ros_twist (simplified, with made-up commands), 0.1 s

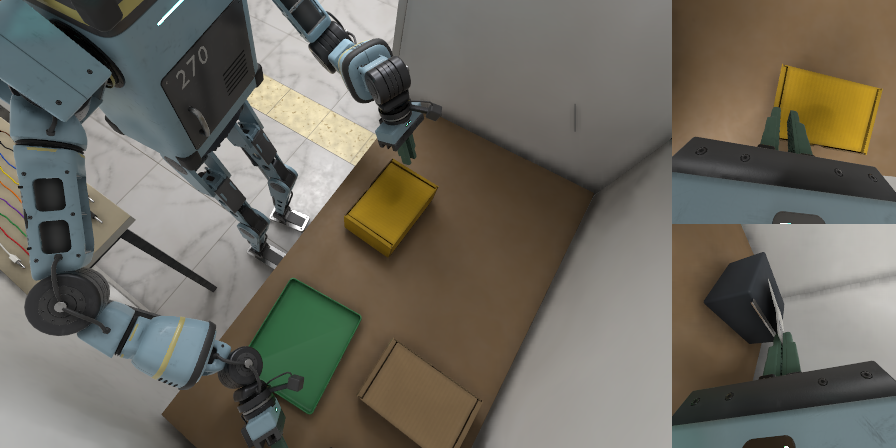R 587 -602 104, 83 -52 -20, 18 -10 98, 0. L 518 90 145, 40 -8 -91, -19 -98 0, 12. Base. Camera 608 -405 876, -21 33 -92, 89 46 -4

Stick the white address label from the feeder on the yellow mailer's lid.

right_twist: {linear: {x: -0.113, y: 0.031, z: 0.078}, angular: {x: 0.00, y: 0.00, z: 0.00}}
right_gripper: {position: 0.000}
left_twist: {linear: {x: 0.000, y: 0.000, z: 0.000}, angular: {x: 0.00, y: 0.00, z: 0.00}}
left_gripper: {position: 0.012}
cmd_vel: {linear: {x: 0.000, y: 0.000}, angular: {z: 0.00}}
